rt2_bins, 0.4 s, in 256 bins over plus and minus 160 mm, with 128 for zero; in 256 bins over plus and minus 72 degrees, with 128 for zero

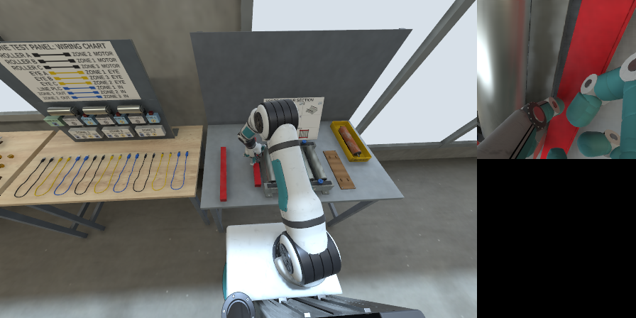R 648 22 57, 12 -35 -93, 70 70 -17, 20, tips 0 0 146, 26 -9 109, 16 22 108, -16 22 109, -25 -8 108. Base. Camera 17 183 886, 60 -3 -80, -6 -100 0

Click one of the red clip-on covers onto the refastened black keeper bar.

0 129 128 123 128 128 128 222 128 128 128 128 128 128 128 128 128 128 128 128 128 128 128 128 128 128
